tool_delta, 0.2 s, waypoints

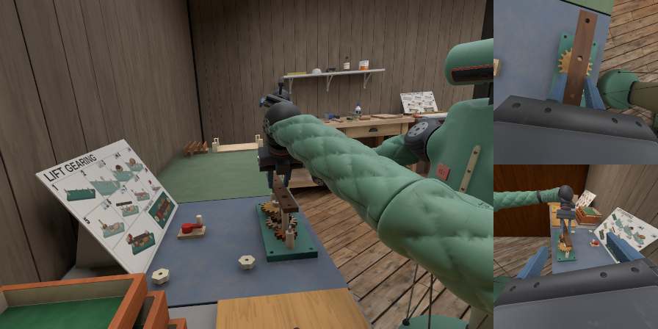R 110 62 1064, -22 17 -96, -91 -39 14, 110. L 73 244 708, -3 87 49, 100 0 6, 33. Base. Camera 380, -2 25 97, 100 7 0

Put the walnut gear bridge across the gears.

R500500500500500500500 L500500506500501500467 B499500500
